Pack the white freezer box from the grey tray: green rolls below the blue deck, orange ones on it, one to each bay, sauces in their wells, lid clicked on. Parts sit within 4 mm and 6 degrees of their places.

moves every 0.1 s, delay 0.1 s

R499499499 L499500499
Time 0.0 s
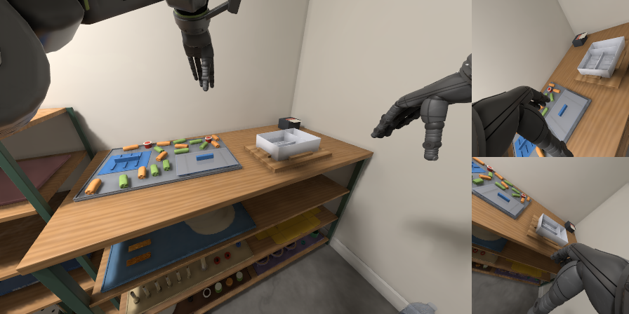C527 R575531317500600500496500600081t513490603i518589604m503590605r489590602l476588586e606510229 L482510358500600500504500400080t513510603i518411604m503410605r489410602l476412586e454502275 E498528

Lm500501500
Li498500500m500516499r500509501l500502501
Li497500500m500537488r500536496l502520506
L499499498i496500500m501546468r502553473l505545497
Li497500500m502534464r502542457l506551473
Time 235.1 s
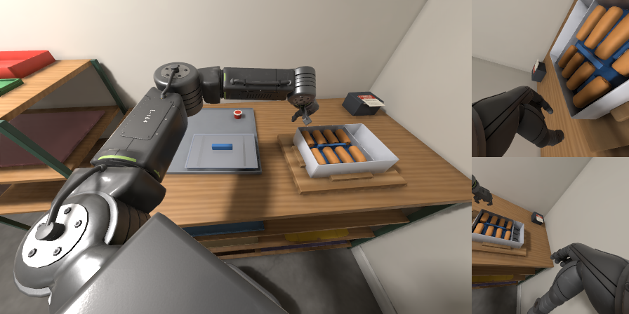C548 R612523259500600500554500584081t513490603i518589604m503590605r489590602l476588586e588503168 L554588373486590540409504460019t512483605i513438605m505464562r492466555l482467548e464545337 E533548

L432500528497483498500l500500501
L431500528497483498500
L431500527498484498500l501500501e452501493
L432500527498484497500
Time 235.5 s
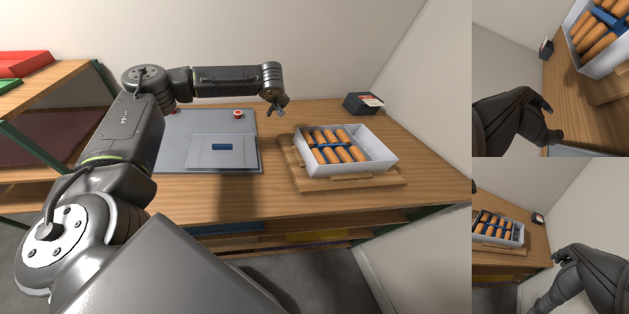C548 R612523259500600500554500584081t513490603i518589604m503590605r489590602l476588586e588503168 L532588382482592534418505443019t513483605i513438605m505464562r491466555l482467549e447547337 E533548

L432499527498484497500
L433499526498484497500
L433499527499484497500
L433500527499484497500
